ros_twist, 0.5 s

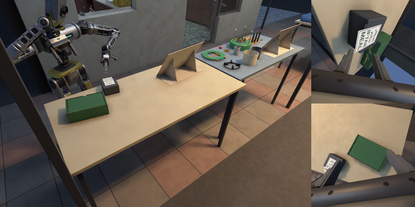R 429 -270 395, 52 0 -86, 0 -100 0, 105. L 376 64 122, 42 -69 -59, 49 -37 79, 45. Base. Camera 1387 -950 881, -37 69 -62, 88 47 -1

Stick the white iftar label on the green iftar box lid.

right_twist: {linear: {x: 0.000, y: 0.000, z: 0.000}, angular: {x: 0.00, y: 0.00, z: 0.00}}
right_gripper: {position: 0.105}
left_twist: {linear: {x: 0.004, y: -0.003, z: -0.004}, angular: {x: 0.00, y: 0.00, z: 0.00}}
left_gripper: {position: 0.045}
cmd_vel: {linear: {x: 0.000, y: 0.000}, angular: {z: 0.000}}
